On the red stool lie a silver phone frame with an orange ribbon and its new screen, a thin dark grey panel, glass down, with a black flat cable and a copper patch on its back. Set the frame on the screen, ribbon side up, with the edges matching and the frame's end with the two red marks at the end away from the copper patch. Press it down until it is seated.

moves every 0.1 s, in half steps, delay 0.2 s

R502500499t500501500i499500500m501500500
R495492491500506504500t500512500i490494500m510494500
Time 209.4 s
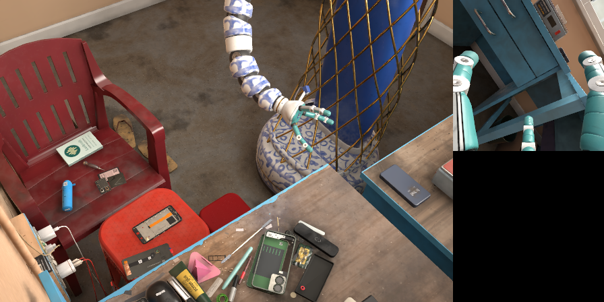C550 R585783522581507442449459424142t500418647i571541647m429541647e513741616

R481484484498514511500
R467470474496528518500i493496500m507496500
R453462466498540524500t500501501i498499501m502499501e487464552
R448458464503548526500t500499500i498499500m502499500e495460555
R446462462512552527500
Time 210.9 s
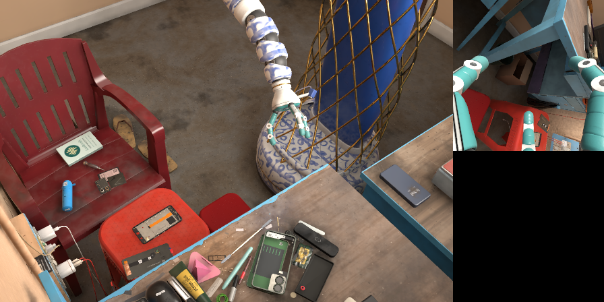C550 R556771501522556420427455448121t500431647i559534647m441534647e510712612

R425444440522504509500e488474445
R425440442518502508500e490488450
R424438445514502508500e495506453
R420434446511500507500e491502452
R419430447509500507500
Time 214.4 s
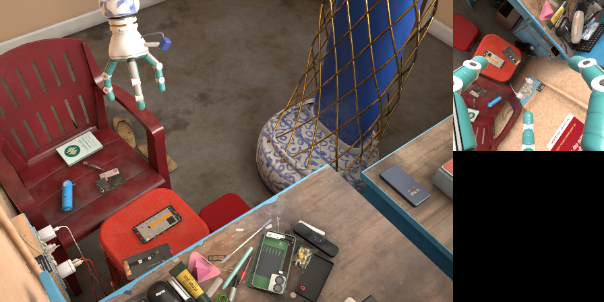C550 R452685454513590458430478432122t500431647i559534647m440534647e485637532

hold
hold
R504496500
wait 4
R503502501
R503508501e501506497
R503516501e503514497
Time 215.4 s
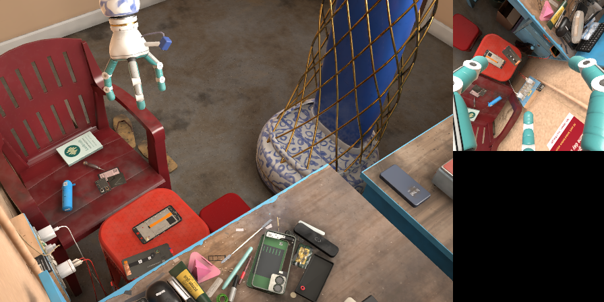C550 R452685454513590458430478432122t500431647i559534647m440534647e485637532

R504524500e501524497
R503532501e499532498
R503540501e499540498
R503548501e499548498
R502556499e499554498
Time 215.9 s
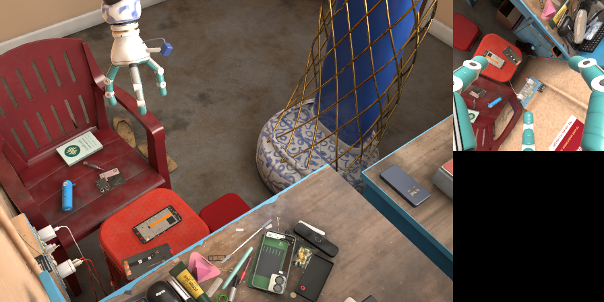C550 R452691454513590458430478432122t500431647i559534647m440534647e486642532

R500556500e498556501
R501558502e498558501
R503554501e498556501
R503550501e500550500
R503546501e499548498
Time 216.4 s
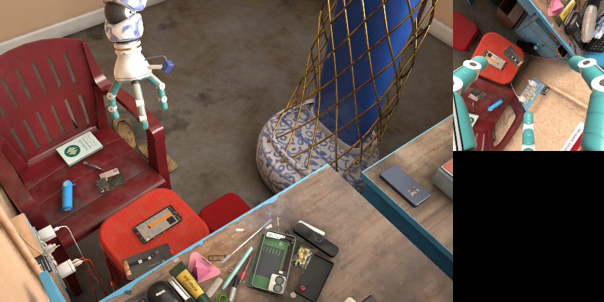C550 R452703454513590458430478432122t500431647i559534647m440534647e486654532

R503550501e499552498
R503552501e499556498
R502558499e499558498
R502558499e499558498
R502558499e499558498
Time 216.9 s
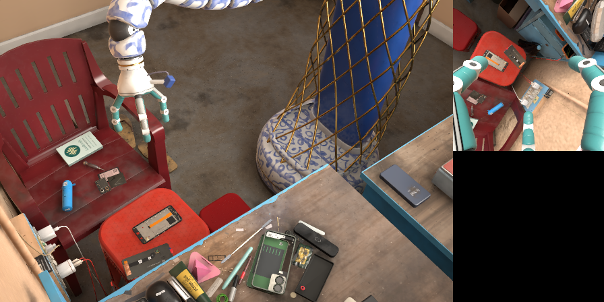C550 R452714454512590458430478432122t500431647i559534647m440534647e486666532

R503556501e498558501
R503550501e498552501
R503544501e500546500
R503546501e499548498
R503552501e499552498
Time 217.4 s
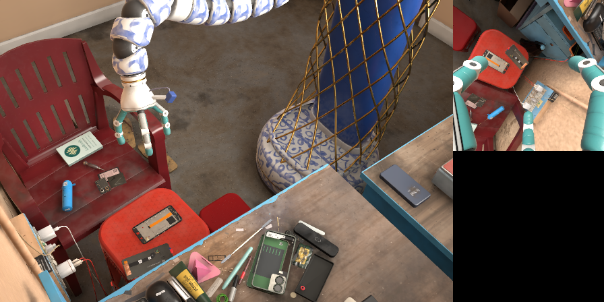C550 R452726454512590458430478432122t500431647i559534647m440534647e486677532

R502550499e499550498
R502548499e499550498
R502550499e499552498
R503554501e500556500
R503554501e500556500
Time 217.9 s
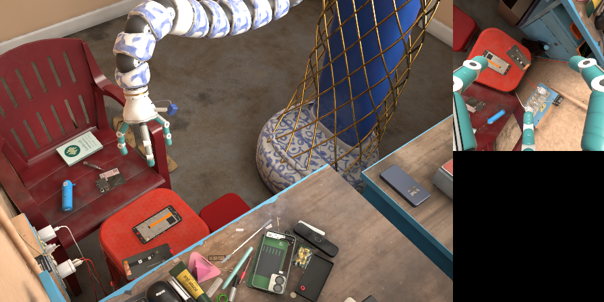C550 R452737454513590458430478432122t500431647i559534647m440534647e486688532

R503554501e500556500
R503554501e498556501
R500550500e497550499
R500550500e497550499
R502550499e499552498
